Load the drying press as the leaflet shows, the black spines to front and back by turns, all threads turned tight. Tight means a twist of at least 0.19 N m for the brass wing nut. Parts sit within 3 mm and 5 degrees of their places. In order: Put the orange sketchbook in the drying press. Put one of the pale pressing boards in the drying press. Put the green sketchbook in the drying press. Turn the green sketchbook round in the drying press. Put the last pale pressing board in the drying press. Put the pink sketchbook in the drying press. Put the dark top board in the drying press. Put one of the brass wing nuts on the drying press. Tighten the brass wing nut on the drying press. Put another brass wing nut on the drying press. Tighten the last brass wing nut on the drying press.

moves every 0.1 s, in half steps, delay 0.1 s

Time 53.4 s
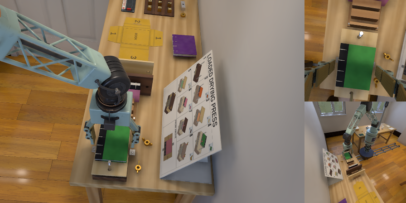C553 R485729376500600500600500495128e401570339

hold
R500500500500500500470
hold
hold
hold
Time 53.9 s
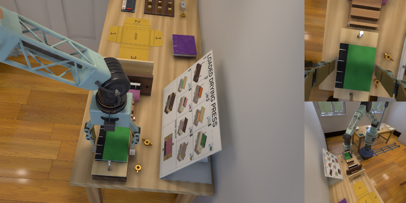C553 R485730376500600500600500495123e401570339

hold
hold
hold
hold
R501494498
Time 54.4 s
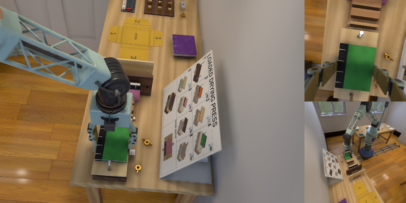C553 R485730376500600500600500495109e401570339

R501490498500506500500
R500490500500532500500
R500496500500562500500
R500498500500578500500
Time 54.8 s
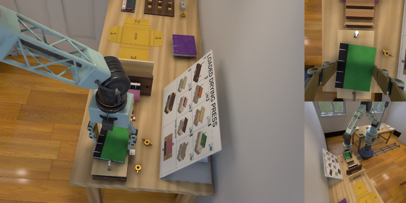C553 R485728375500600500593500464109e401570338

R500498500502578501500
R500498500500578500500
R500500500500578500500
R500500500500578500500
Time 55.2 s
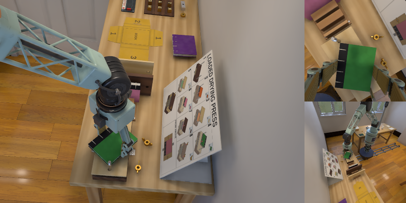C553 R485728375500600500563500422109e401570338

R500498500500578500500
R500498500500580500500
R500498500500578500500
R500500500500578500500
